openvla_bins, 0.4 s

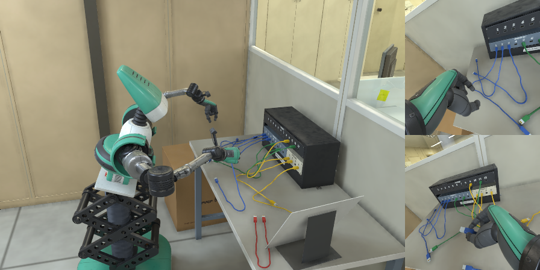R 133 94 1833, -4 20 98, 100 -7 6, 3, tips 15 33 124, 16 57 126, 6 45 63, -10 42 56, -22 42 51. L 58 -89 2187, 15 96 25, -72 28 -64, 14, tips 15 -27 124, 15 -68 126, 6 -43 74, -10 -40 66, -21 -39 59. Base. Camera 1776, 0 -91 -41

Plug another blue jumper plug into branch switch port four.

133 45 95 169 155 138 0 128 128 128 128 128 128 128 128 128 128 128 128 128 128 128 128 128 128 128 128 128 37 128 128 128 128 128 128 128 128 128 128 128 128 128 128 128 128 128 128
